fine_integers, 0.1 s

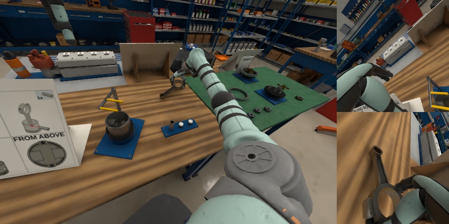R 606 -527 63, 2 -29 -96, 71 68 -19, 65, tips 14 2 105, 17 79 105, 4 79 105. L 464 -58 397, 0 0 -100, -100 0 0, 81, tips 13 10 103, 18 -89 104, 3 -90 105. Base. Camera 160 -55 464, 50 -47 -72, -59 -80 11
60624,-52706,6332,11399,27580,-3903,6485,1351,152,10491,1683,7913,10528,427,7882,10519,46439,-5802,39730,22215,-22210,-47,8060,1269,1029,10332,1783,-8902,10427,346,-8951,10525,0,0,0

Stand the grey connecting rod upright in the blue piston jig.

61653,-52073,8105,9897,27057,-5228,5032,1507,3445,10092,1703,5631,10448,330,6852,10423,46440,-5812,39727,22215,-22212,-21,8060,1269,1029,10332,1783,-8902,10427,346,-8951,10525,-1,-1,0
